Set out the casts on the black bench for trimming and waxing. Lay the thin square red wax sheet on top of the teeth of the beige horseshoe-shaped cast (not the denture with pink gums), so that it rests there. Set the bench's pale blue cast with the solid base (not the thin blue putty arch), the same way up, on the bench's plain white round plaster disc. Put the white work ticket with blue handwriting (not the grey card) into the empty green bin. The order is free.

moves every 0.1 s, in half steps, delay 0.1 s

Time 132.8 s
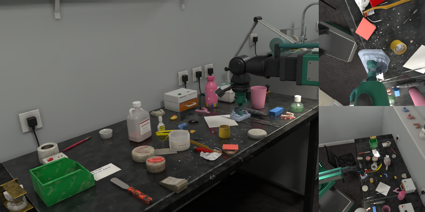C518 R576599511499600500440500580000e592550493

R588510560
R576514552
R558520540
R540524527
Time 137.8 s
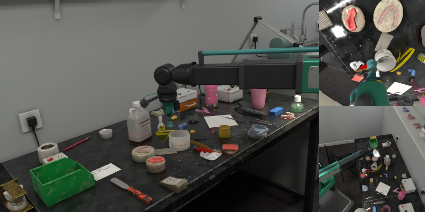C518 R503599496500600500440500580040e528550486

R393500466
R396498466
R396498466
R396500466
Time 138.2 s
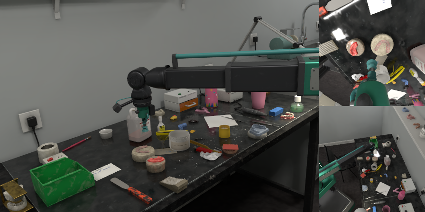C518 R480599489500600500440500580040e506550481

R396502466
R397508467
R396514466
R405522471
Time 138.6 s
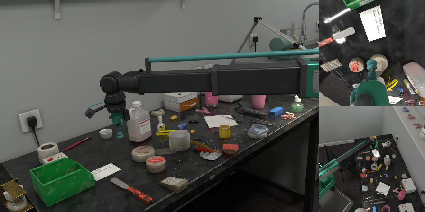C518 R458600482500600500440500580040e485551475

R419530475
R447536482
R468538489
R485530496
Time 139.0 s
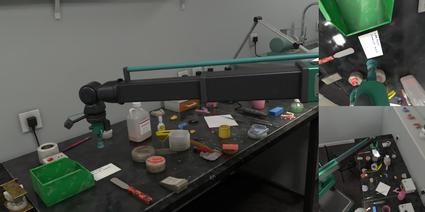C518 R444607477500600500440500580040e468556471

R494516498
R500508500
hold
R500502500
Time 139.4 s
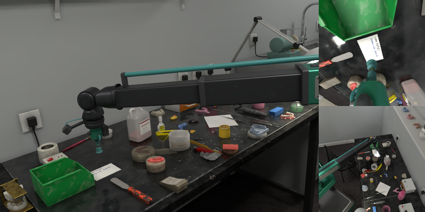C518 R442610477500600500440500580040e466560471

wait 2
R503514500500500500460
R504532501
R506548502
R506556502
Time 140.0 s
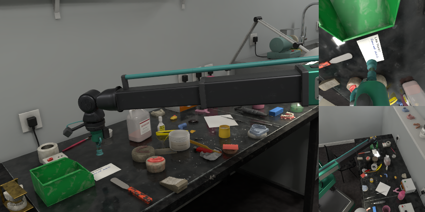C518 R443615477500600500440500580040e467566471

R506556502
R504554501
R503546500
R500534500
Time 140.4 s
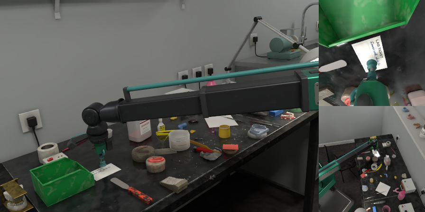C518 R444625477500600500440500580000e468574471

R500524500
R500514500
R500506500
hold
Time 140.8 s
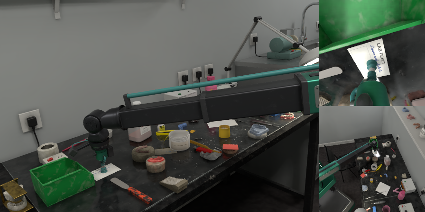C518 R444630477500600500440500580000e468578471

hold
R500488500
R500468500
R498444499
R497428495
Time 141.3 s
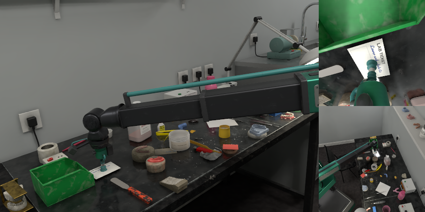C518 R444627477500600500440500580000e468576471

R488414490
R477406484
R460410473
R446426461
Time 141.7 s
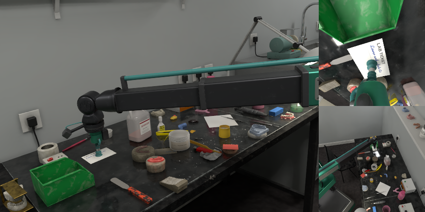C518 R441610475500600500440500580000e465560469

R431452448500502500500
R424478445
R422492444
R430500450
